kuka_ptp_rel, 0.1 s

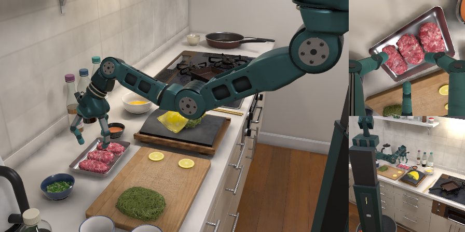R joints 28 51 58 24 -76 143, 632 -246 87, 0 0 -100, -99 -17 0, 74, tips 0 -47 152, 39 22 153, -39 22 153. Torso joints 671. Base. Camera 435 774 681, -5 -89 -45, -100 5 0

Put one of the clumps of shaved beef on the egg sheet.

PTP_REL {A1 0.10, A2 -0.07, A3 -0.74, A4 0.34, A5 0.54, A6 -0.78}
GRIP(62.0)
SET_thumb({thumb_x 0.0, thumb_y 5.0, thumb_z -1.0})
SET_index({index_x -6.1, index_y -3.8, index_z -1.5})
SET_middle({middle_x 6.5, middle_y -3.3, middle_z -1.1})
